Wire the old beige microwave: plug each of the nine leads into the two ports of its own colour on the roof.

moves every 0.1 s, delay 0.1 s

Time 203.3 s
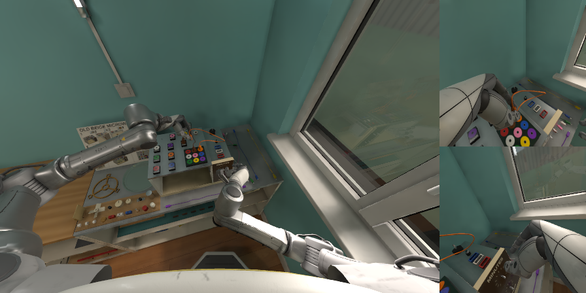C549 R517652347467564569591502542010t515532635i516570636m507547580r489543571e580642257 L463617374547588495485502401000t517460633i518439635m507452568r489453560e371588291 E500549

R524546503490506496500e502501497 L471512545502501501500
R524545504490505496500e501500499 L471512545502501501500
R523545505490505496500e499499502 L472512542502500501500
R522545507491505496500e497499505 L473511536502499501500
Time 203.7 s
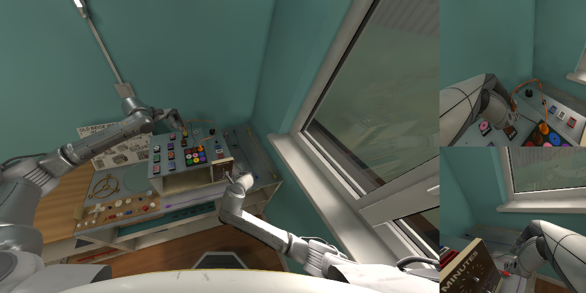C549 R527672349477576561594502534010t515532635i516570636m507547580r489543571e582642255 L451623393546589495483503401000t517460633i518439635m507452568r489453560e374584297 E500549

R519544510492504497500e494499508 L477509517502498501500t503471488i505528487
R517544511493504497500e492499511 L481507496502496502500t503471488
R516542511493504497500e491499514 L485505474501494501500t503471487
R515539511494503498500e490499514 L487504459501492500500t503471487i505529486
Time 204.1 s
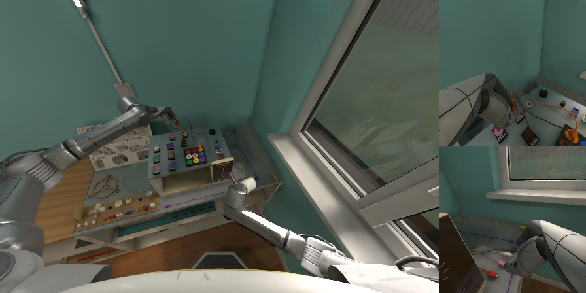C549 R535692353484583553596500528010t515532635i516570636m507547580r489543571e579642259 L441627398545589499487505401000t517460634i518438635m507452568r489453560e371585292 E500549

R512529508496502499500e491498512 L489503454500492500500t503471487
R508519505497501499500e493498509 L491502458500493500500t503471487
R504509502e495499506 L494502468500495500500t503471487
Re497500504 L496502479499497500500t503471487
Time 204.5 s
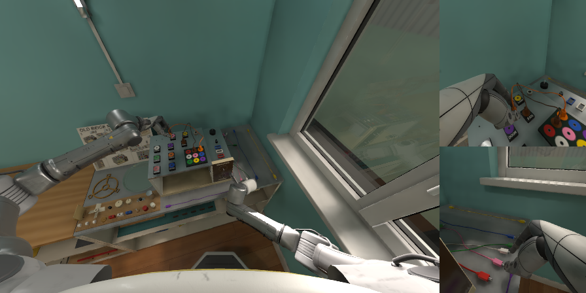C549 R539704357488586549597500525010t515532635i516570636m507547580r489543571e576641263 L436629381545589505498506400000t517460634i518438635m507452568r489453560e363588278 E500549

L499501489t503471487
Lt503471487
Lt503471487
Lt503471487
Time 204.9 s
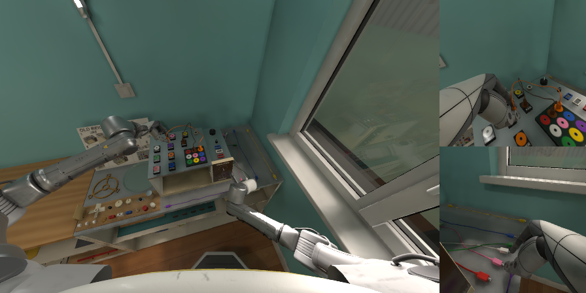C549 R539705357487587548597500525010t515532635i516570636m507547580r489543571e576641262 L435629377545589505500505400000t517460634i518438635m507452568r489453560e362588275 E500549

Lt503471487
Lt503471487
Lt503471487
R500499499 Lt503471487
Lt503471487
Lt503471487
Lt503471487
Lt503471487
R501501500 L501500497t503471487
R500503503501500500500 L501504494t503471487
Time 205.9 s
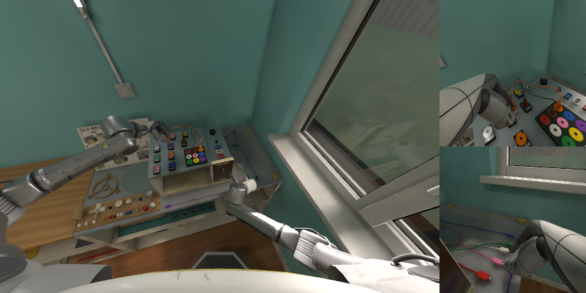C549 R539704357487587548597500525010t515532635i516570636m507547580r489543571e576641262 L435629377545589504500505400000t517460634i518438635m507452568r489453560e362588275 E500549

R499507506503500501500 L501510490t503471487
R498511509504500501500 L501517487t503471487
R498512510504499501500 L501522487t503471487
R498512509503499501500 L501525490t503471487
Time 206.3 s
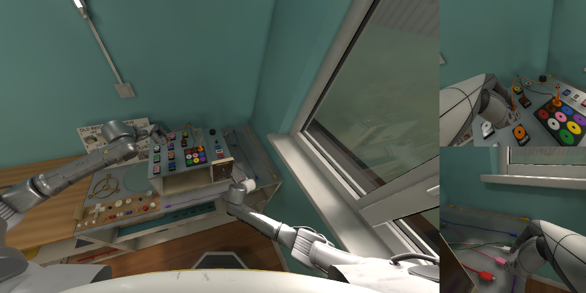C549 R538708360487584552597500525010t515532635i516570636m507547580r489543571e573641265 L435635373545589504500505400000t517460634i518438635m507452568r489453560e362592271 E500549

R499511506502500501500 L502523494t503471487
R500509503 L502518498t503471487
R501507501 L501514499t503471487
R501505500 L501510499t503471487
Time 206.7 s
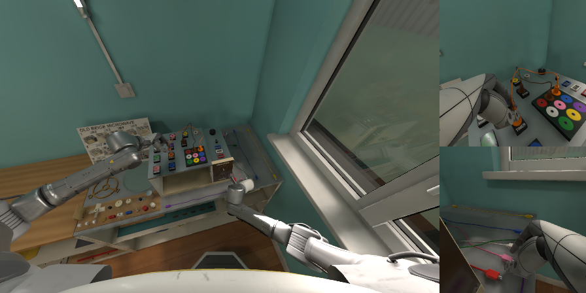C549 R537713363486583554597500525010t515532635i516570636m507547580r489543571e571641267 L435645372545589504500505400000t517460634i518438635m507452568r489453560e364597269 E500549

L501507498t503471487
R501502499t500499500 L501506498t503471487
L501506499t503471487
Lt503471487
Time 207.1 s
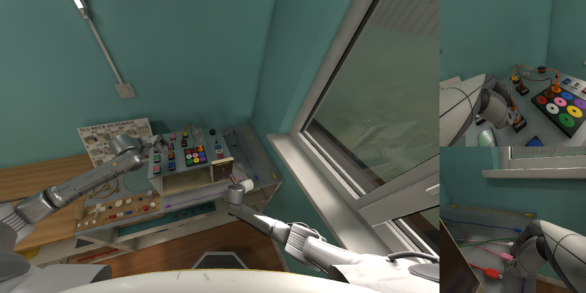C549 R537714364485583554597500526009t516533634i516570636m507547580r489543571e570641268 L435647372545589505500505400000t517460634i518438635m507452568r489453560e365599269 E500549

Rt500498500 Lt503471487
Lt503471487
Lt503471487
Rt500503500i500496500 L500504499t503471487
Ri501494500 L500507499t503471487
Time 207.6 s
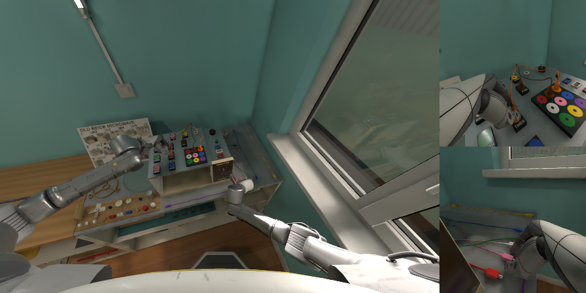C549 R537714364485583554597500526010t516533634i516570636m507547580r489543571e570641268 L435647372545589505500505400000t517460634i518438635m507452568r489453560e365599269 E500549

Rt501504500 L501510498t503471487
Rt501504500i501494500 L501511498t503471487
Rt501504500 L501509498t503471487
Rt501504500 L501509498t503471487
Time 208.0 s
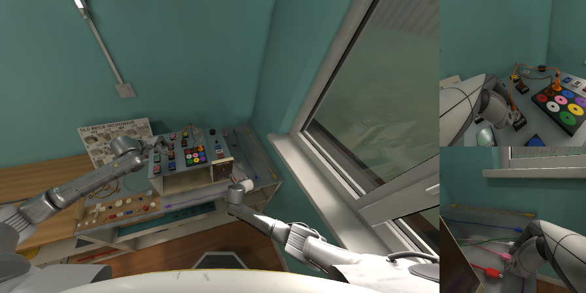C548 R537714364485583554597501526004t516535634i517563636m507547580r489543571e570641268 L435648372545589505500506400000t517460633i518438635m507452568r489453560e365600269 E500549

Rt501505500 L501507499t503471487
Rt501506498i501493498r500500499 L501503500t503471487
Rt501512496i502486495m500500497r500500497 L501499500t503471487
Rt502517494i503481493 L501497500t503471487
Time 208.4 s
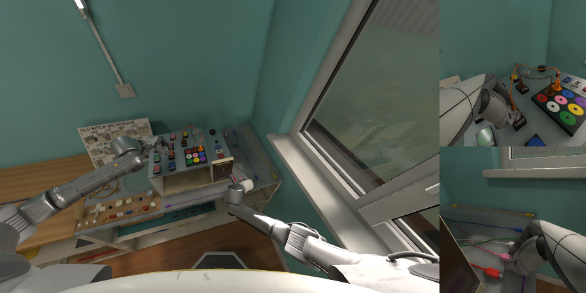C548 R537714364485583554597501526002t516536635i518561636m507547580r489543571e570641268 L435648372545589505500505400000t517460633i518438635m507452568r489453560e365599270 E500549

Rt502518494i503483493m500500496r500500497 L501497500t503471487
Rt502518494m500500497r500500497 L501497500t503471487
Rt501518494m500500497r500500497 Lt503471487
Rt502518494m500500497r500500497 Lt503471487
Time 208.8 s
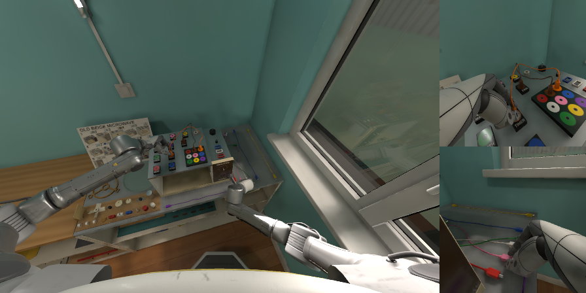C549 R537714364485583554597501526001t516537634i519559635m507547575r489543567e570641267 L435648372545589504500505400000t517460634i518438635m507452568r489453560e365599269 E500549

Rt502518494m500500497r500501497 Lt503471487
R502498498t502518494m500500497r500501497 Lt502474489i504526488m500500501r500501501
R502493497t502518494m500500497r500501497 Lt500490496i501510495m500501505r500502505
R502482495501499500500t502515495i501486495m500500497e512500497 L501498500t498509500i499492500m500501510r500501506
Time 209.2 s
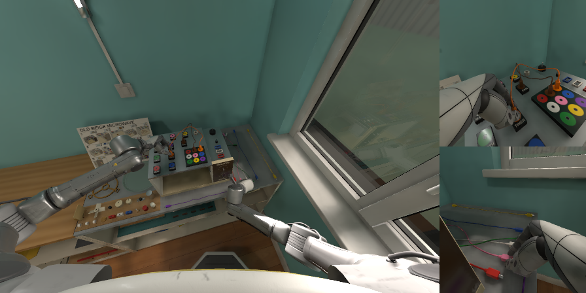C549 R537713363486583554597500525000t516537634i519559635m507548572r489544563e571641267 L435648372545589504500505400000t517460634i518438635m507452568r489454561e365599269 E500549

R503470493503498500500t501510497i500492497m500500497r500501498e520500493 L501499499t497515500i498485500m500500507r500503508
R505460493505496501500t501509497m500501498e526499490 Lt497516501i498483501m500500504r500502507
R504452495508493502500t501510497i501490496m500501498r500502499e531497489 Lt498511501i499489501m500500502
R505448497510491503500t501512497i502488496e535494489 L501495499t500503500i500497500m500500502
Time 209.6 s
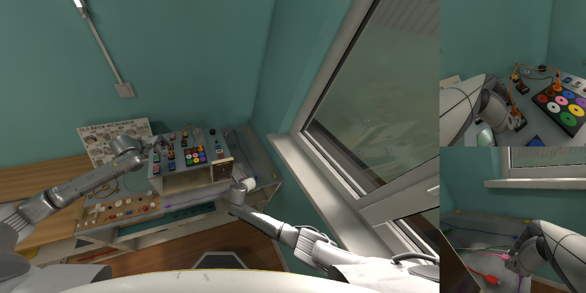C549 R538699361482580557595500530001t516537634i517560636m507548569r489545561e582640262 L435648372545589504500505400021t514475634i516423635m507453576r489457570e365599268 E500549

R505446498512490503500t501514496i502486495e536492491 L501488499i500501500m500500502
R505446498513489503500t502516495i503485494e536490492 L501479499m500500502e494487505
R505445499513489503500t502518494i503483493e535488494 L501471499m500500502e492483506
R505444499513489503500t502517494e533487496 L503468500e494482509
